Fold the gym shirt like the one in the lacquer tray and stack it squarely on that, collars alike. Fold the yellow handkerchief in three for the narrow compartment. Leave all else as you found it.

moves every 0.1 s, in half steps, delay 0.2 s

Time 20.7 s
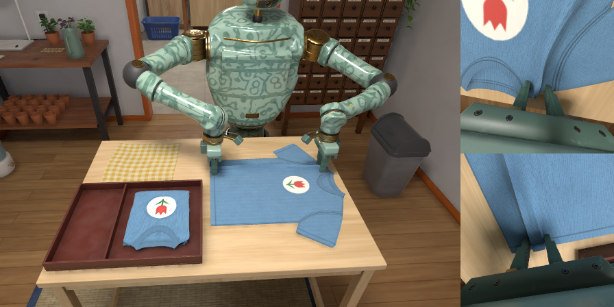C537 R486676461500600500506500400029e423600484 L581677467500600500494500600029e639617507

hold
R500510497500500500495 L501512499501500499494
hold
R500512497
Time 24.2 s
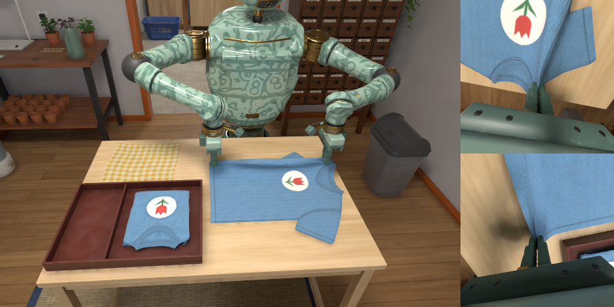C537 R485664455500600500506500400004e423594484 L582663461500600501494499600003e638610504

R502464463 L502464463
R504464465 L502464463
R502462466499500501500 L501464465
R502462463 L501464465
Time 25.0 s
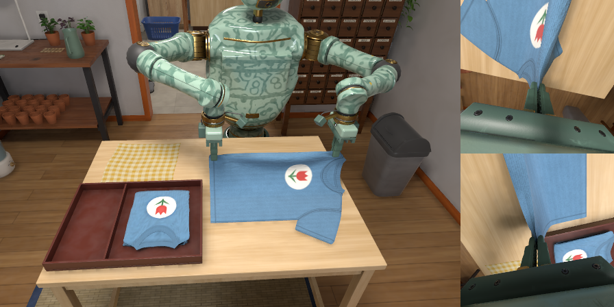C537 R486646441500600499506499400004e429585481 L583646447500600500494500600003e632601497

R502464463494500500500 L503464462494500500500
R503464462494500500500 L502464460494500500500
R502466460494500500500 L503466462493500499500
R502470463494500500500 L502468463
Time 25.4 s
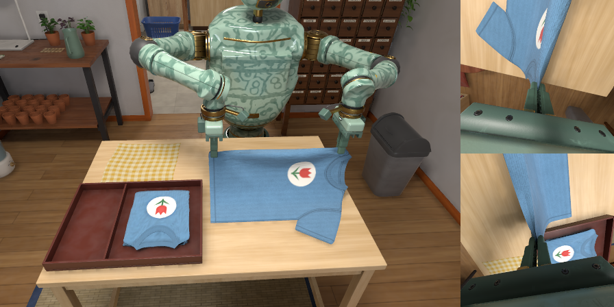C537 R487638434500600496506496400004e433581481 L583638440500600497494503600003e629597494

R501476470494500500500 L502476472496500499500
R501484479 L501486479
R501494487 L501494484497500500500
hold
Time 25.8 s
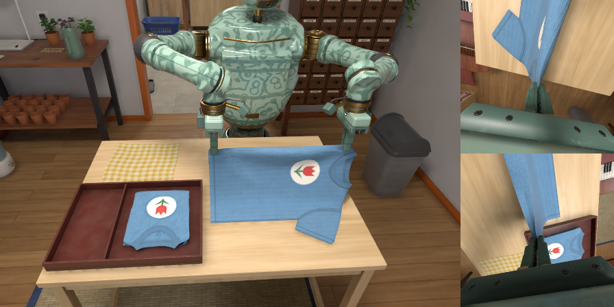C537 R487631428500600492506492401004e436578480 L583632434501600493494507600003e625593492

hold
hold
R500502494
hold
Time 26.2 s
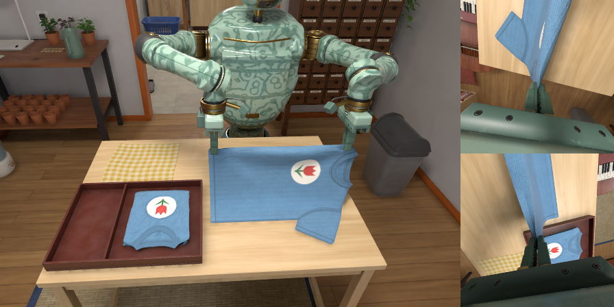C537 R487631427500600492506492401004e437577480 L583631433501600492494508600003e625593492

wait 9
R500510494493500499500 L500510494494500500500
R501520493487500499500 L501518493487500499500
R501528493480502498500 L501528493480500498500
R501534493474502498500 L500534494474500498500
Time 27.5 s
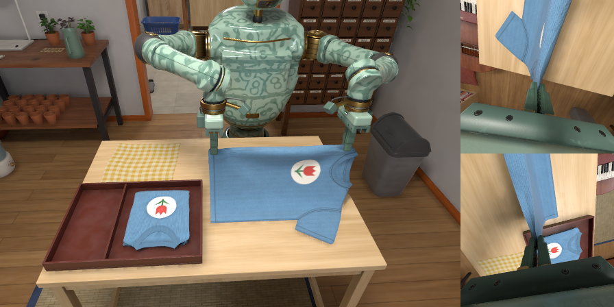C537 R487631427500599490506490401004e436577480 L583631433501600491494509599003e625593492

R503536494474500498500 L501534496476500499500
R501534499480498498500 L501532499479500499500
R500530506486500497500 L500532506484500499500
R499528516489500500500 L499530516489500500500
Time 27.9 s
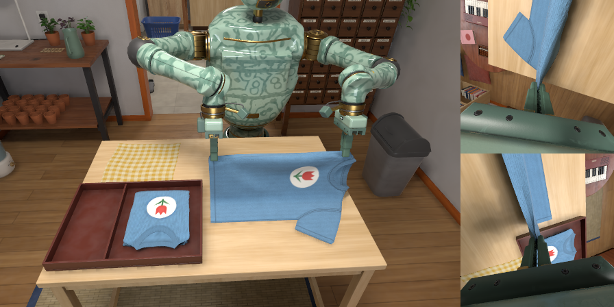C537 R487637427501596474505474404004e430582482 L584637433502597475494525597003e631599496

R499526527492500500500 L499526524492500500500
R499524533493500499500 L498524531493500499500
R498524534494500500500 L498524534493500499500
R498526531496500501500 L498524531
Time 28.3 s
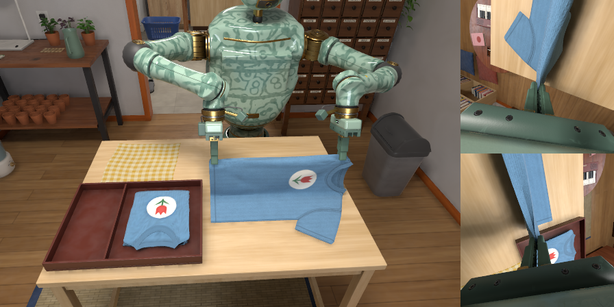C537 R487643430502594465505465407004e425585484 L583643437502594466494535594003e636604500

R498526528497500500500 L499526527497500500500
R499528527496500499500 L499530527497500500500
R499528527 L498530526496500499500
R499528527497500500500 L498528526
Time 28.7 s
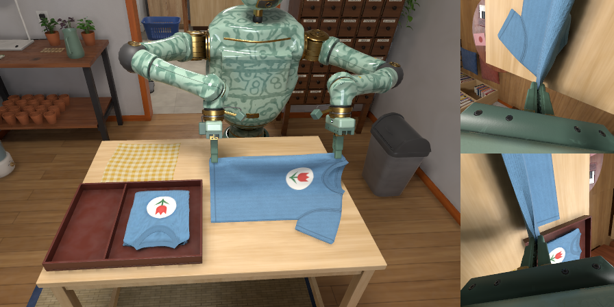C537 R487647438502592461505461408004e421587486 L583647444502592462494538592003e640606504

R498528526 L498528526
R498530526 L499530527499500501500
R499530524 L499532524
R499532524 L499532524
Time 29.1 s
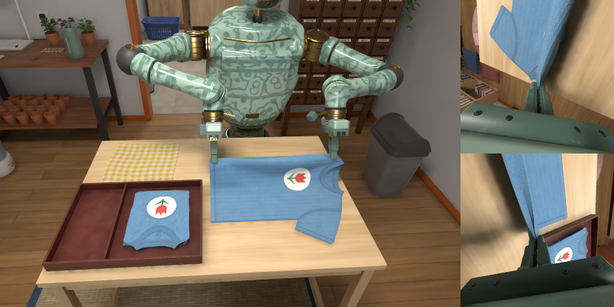C537 R486653444503591459505459409004e419589487 L582653450503592460494540591003e642609508

R498532526 L499532524
R498532526 L499530524
R499528527 L499530527
R499526527 L499528527
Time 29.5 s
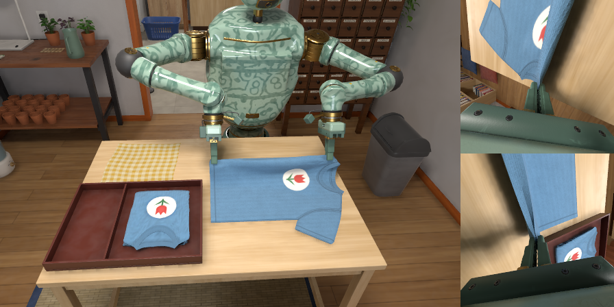C537 R486659450503591459505459409004e418592488 L582659456502591459494541591003e644612511

R499526530 L499526530
R498524531 L498522531
R499520533 L498522531
R499520533 L498522531
